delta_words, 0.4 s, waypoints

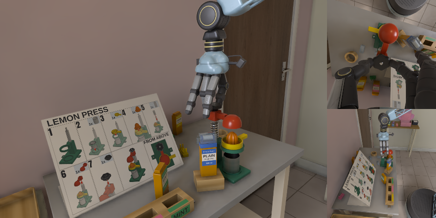R 159 216 707, 0 100 0, -69 0 -73, 38, tips 0 -32 175, 30 98 175, 0 29 177, -30 106 171. Base. Camera 456, -2 30 95, 100 8 0

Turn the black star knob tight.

R up 2 near 1 cw 2 open 2t500499500i500501499m500501500r500500500 B500500500
